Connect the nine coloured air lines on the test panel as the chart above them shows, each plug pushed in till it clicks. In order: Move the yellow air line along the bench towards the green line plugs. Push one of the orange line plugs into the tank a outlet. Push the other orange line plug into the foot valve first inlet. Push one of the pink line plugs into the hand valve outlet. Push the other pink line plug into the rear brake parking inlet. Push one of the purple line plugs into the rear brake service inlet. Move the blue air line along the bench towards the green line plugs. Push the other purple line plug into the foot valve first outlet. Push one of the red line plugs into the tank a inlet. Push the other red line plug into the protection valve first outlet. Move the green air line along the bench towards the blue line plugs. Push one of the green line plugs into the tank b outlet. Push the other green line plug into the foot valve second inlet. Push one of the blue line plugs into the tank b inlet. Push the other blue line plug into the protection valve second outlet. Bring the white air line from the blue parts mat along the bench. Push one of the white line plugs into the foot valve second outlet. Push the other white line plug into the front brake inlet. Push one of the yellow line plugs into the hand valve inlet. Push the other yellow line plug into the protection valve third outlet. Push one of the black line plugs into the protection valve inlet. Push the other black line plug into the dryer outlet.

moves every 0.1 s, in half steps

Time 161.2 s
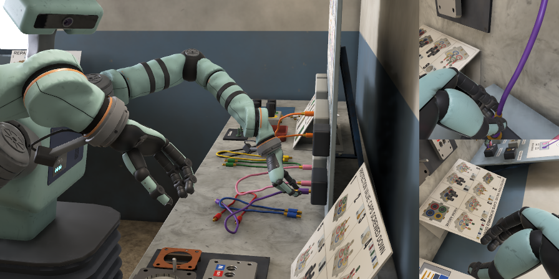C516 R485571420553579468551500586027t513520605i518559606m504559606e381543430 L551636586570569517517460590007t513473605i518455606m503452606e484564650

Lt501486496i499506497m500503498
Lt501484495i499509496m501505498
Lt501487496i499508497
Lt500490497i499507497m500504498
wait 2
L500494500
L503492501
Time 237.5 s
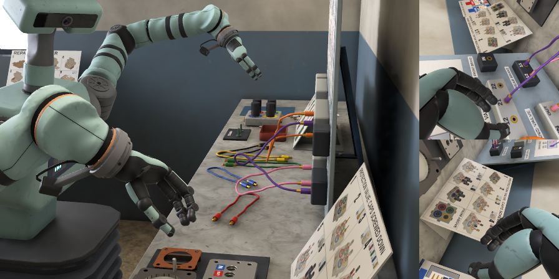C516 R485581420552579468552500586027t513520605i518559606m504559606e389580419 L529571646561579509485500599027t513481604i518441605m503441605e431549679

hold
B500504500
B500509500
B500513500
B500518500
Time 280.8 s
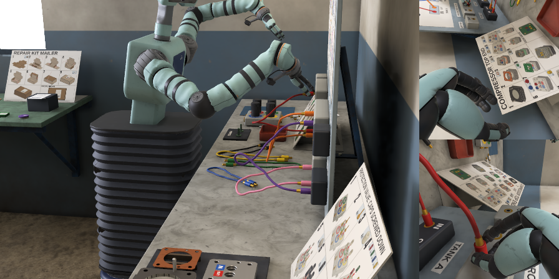C516 R582599716564576492512500599008t516531603i519554607m500549605e492602688 L579571897561579509485500599027t513481604i518441605m503441605e481549930

R469500511499512498500t501498499i500501499m500501499
R471496515499510498500t501498500i500502500m501500499
R483494510t499494501i499504500m500505499
R495498503t497494501i499502499m502506500
Rt497495501i499501499
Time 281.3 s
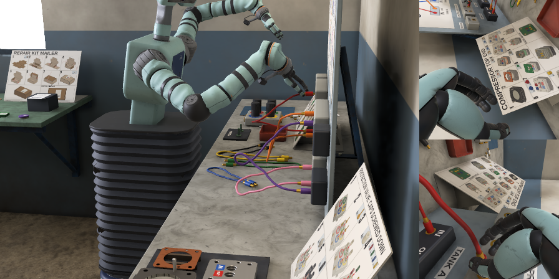C516 R577599718564576488519500598020t515524604i518557605m501555604e488603686 L578571897561579509485500599027t513481604i518441605m503441605e481548930

Rt497498501m503502501
hold
hold
R495496499
R496496498i500499500
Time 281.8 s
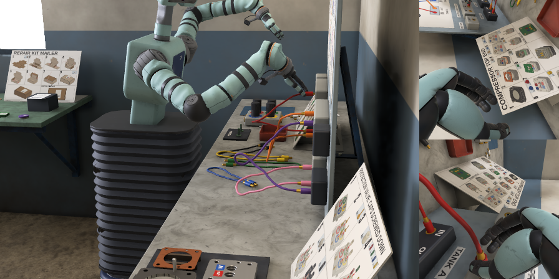C516 R577599718564576488519500598022t513522605i518557605m503556605e488603686 L579571897561579509485500599027t513481604i518441605m503441605e481548930

hold
hold
R497498499
hold
Rt500505500i500496500m500495500
hold
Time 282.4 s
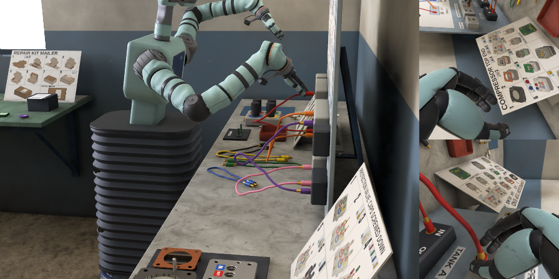C516 R577599718564576488519500598017t513524605i518554605m503554605e488603686 L579571897561579509485500599027t513481604i518441605m503441605e481548930

Rt500505500i500496500m500495500
Rt500505500i500496500m500495500
Rt500505500i500496500m500495500
Rt500505500i500496500m500495500
Rt500500499i500496500m500500499
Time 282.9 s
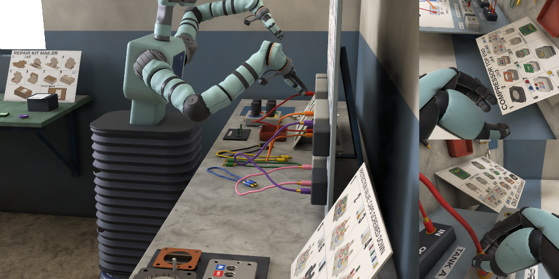C516 R577599718564576488519500598007t513529605i518549605m503549606e488603686 L579571897561579509485500599027t513481604i518441605m503441605e481548930

Ri500496500
Rt500502499i500498500m500498499
Rt500508498i499498499m501496499
Rt501513497i499495498m501495499
Rt501514496i499494497m501495498
Rm500494498
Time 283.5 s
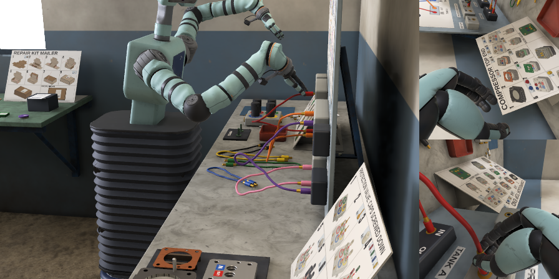C516 R577599718564576488519500598005t513531604i517548605m504549606e488603686 L579571897561579509485500599027t513481604i518441605m503441605e481548930

Rt501513496i500493497
hold
Rt501513495
Rt501514495
Ri499492497
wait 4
R500498500
hold
hold
hold
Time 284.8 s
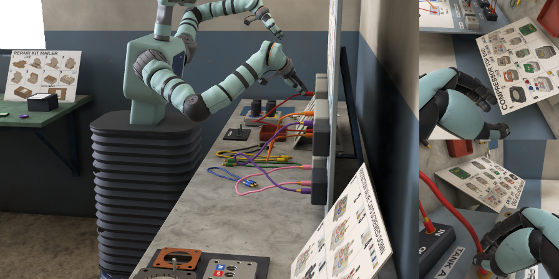C516 R577599718564576488519500598005t513531604i518548605m503549606e488603686 L579571897561579509485500599027t513481604i518441605m503441605e481548930

R499496498
R502494499
R505494497
R509496495
R511500496500502500500e511506510
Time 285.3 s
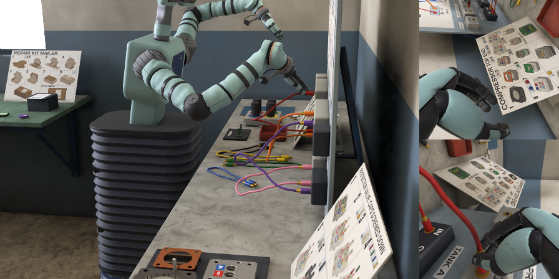C516 R578598718564576488518500598004t514531604i518548605m503548606e489603687 L578571897561579509485500599027t513481604i518441605m503441605e481548930

R511500496
R512500493
hold
R510502494
R512502493
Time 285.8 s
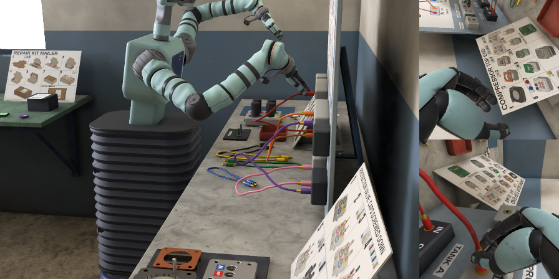C516 R579598718564576488519500598005t517531604i518548605m503549606e490603688 L578571897561579509485500599027t513481604i518441605m503441605e481549930

hold
R510502494
R510502494
hold
hold
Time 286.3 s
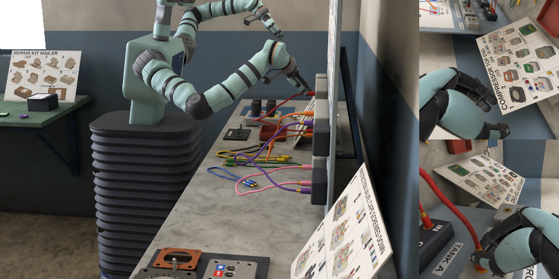C516 R580598717564576488519500598005t517532604i518549605m503549606e491603688 L578571897561579509485500599027t513481604i518441605m503441605e481549930

hold
R504500495
R501500497
R496500500
R494500501
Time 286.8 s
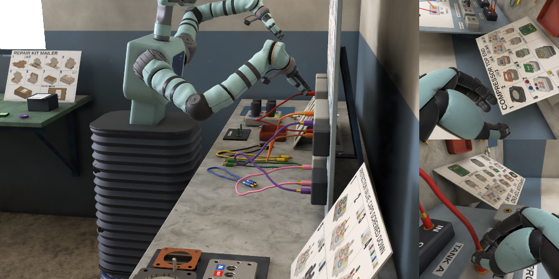C516 R579598718564576487519500598004t516532604i518548605m503549606e490603688 L579571897561579509485500599027t513481604i518441605m503441605e481549930

R495500503
hold
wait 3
Rt499508497i500496498m501498498
Rt498497500i500504500m500505499
Rt498489500i500510500m500510499
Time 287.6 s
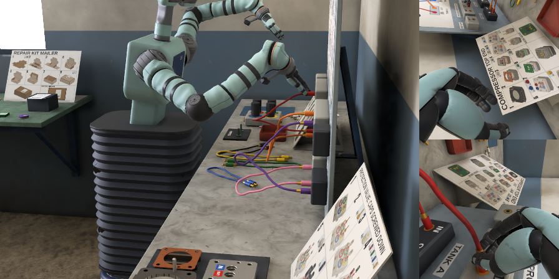C516 R579599718564576487519500598006t515531604i518549605m503549605e490603687 L579571897561579509485500599027t513481604i518441605m503441605e481549930

R497496499t498488500i500511500m500511500
Rt498489500i500508500m500507500
Rt499495500i500503500
Rt500499500
hold
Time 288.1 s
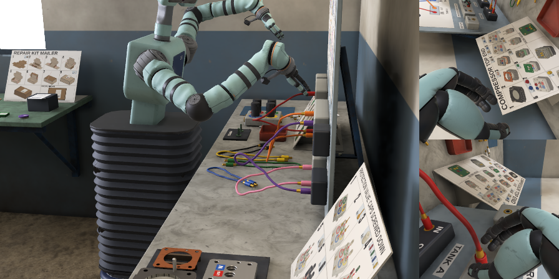C516 R579598718564576487519500598028t512519604i518559605m503560605e490603687 L579571897561579509485500599027t513481604i518441605m503441605e481549930

R492492498502508499500
R485484498502520499500
R472476500500536500500
R458472504500550500500
R453486514502556499500e477490481
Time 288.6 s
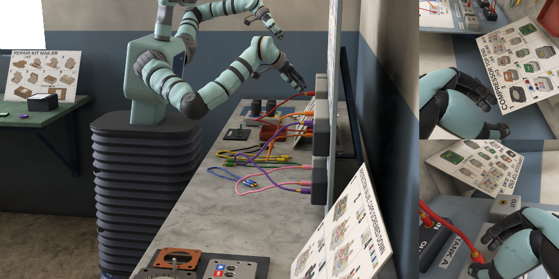C516 R573594718559576471544500590028t513519604i518559605m503560605e485600683 L579571897561579509485500599027t513481604i518441605m503441605e481548930

R453504526503556498500e488498491
R458522532502556499500e503498501
R465532535502556499500e519500512
R470538536502558499500e534502522
R472540535502558499500e544504532
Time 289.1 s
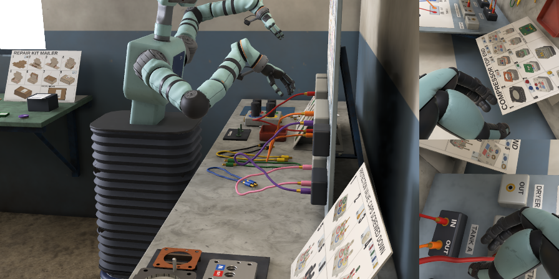C516 R562601725537575445584497554028t513519604i518559605m503560605e487600684 L579571897561579509485500599027t513481604i518441605m503441605e481549930

R472538535503558498500e552510541
R471540533502558499500e554506545
R470540532500556500500m500499500e555470537
R472540531501556497500e557406526
R471540529501556497500e563350535
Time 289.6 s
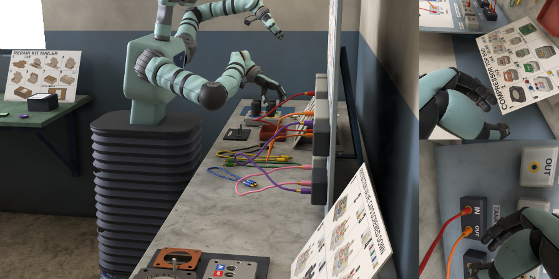C516 R554613734506575434600495503027t513519604i518559605m503559605e502592694 L579571897561579509485500599027t513481604i518441605m503441605e481548930

R467540522502558499500e561336559
R463540515502560499500e552358581
R462538514502560499500e544392597
R463536513502560499500e534420596
R462538511501560497500e528444598
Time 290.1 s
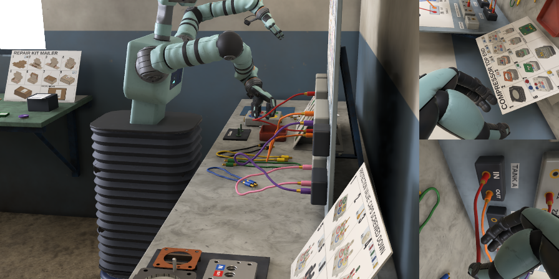C516 R545624739475574438589492455027t513519604i518559605m503559605e515556716 L579571897561579509485500599027t513481604i518441605m503441605e481548930

R458540508502558499500e521460590
R459540506502558499500e516480579
R457542502502558499500
R458542499500556500500
R457542495500556500500
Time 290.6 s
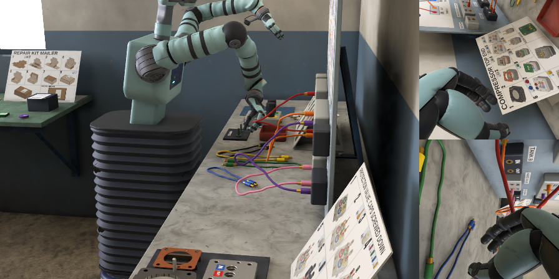C516 R532637741445574462546490412027t513519604i518559605m503559605e519552733 L579571897561579509485500599027t513481604i518441605m503441605e481548930

R457542491499556498500
R458542488499556498500
R461542486500554500500
R469540486500544500500
R478538487500532500500
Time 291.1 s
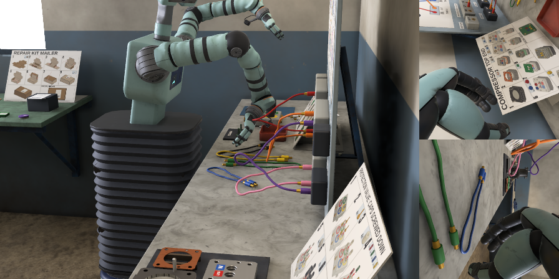C516 R521649738434574492498488401027t513519604i518559605m503559605e521560732 L579571897561579509485500599027t513481604i518441605m503441605e481548930

R487528494500518500500
R493516497
hold
R497500499
hold
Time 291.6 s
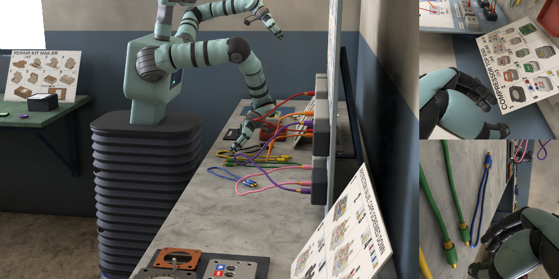C516 R520654738433574498490488401027t513519604i518559605m503559605e521563730 L579571897561579509485500599027t513481604i518441605m503441605e481548930

hold
R497512499501502497500e503508510
R496528500500504496500e505518513
R496532500499506494500e505522509
R496530498499506494500e504520507
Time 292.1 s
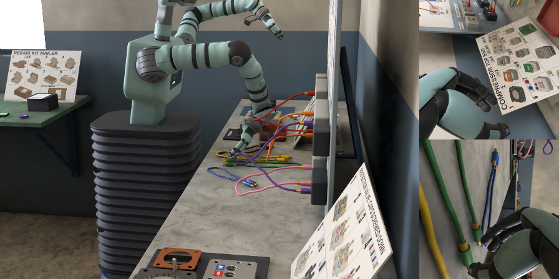C516 R519660738435576500486488402027t513519604i518559605m503559605e522566732 L579571897561579509485500599027t513481604i518441605m503441605e481548930

R498524497500504496500e503520505
R497516499e502516503
R497510499e501514502
R499506498e501512497
R499502498e500506500
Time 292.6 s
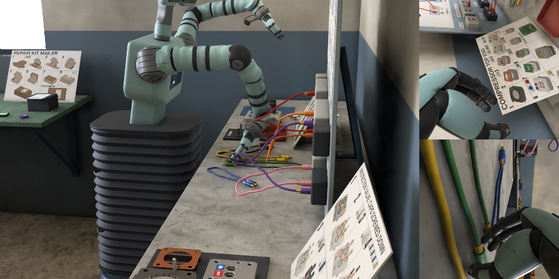C516 R520664738436577500485488402027t512519604i518559605m503559605e523570733 L579571897561579509485500599027t513481604i518441605m503441605e481548930

hold
hold
hold
Rt501505500i500496500m500496500
hold
Ri500496500m500495500
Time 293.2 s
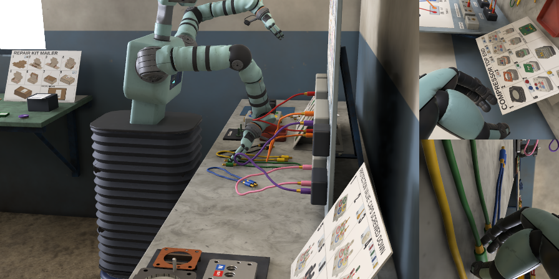C516 R520664738436577500485488402020t511523604i518556605m503555605e523570733 L579571897561579509485500599027t513481604i518441605m503441605e481548930

Rt501504500i500495500m500495500
Rt501504500
Rt501504500i500495500m500495500
R497498499t501504500i500495500m500495500
Rt501504500i500494500m500495500
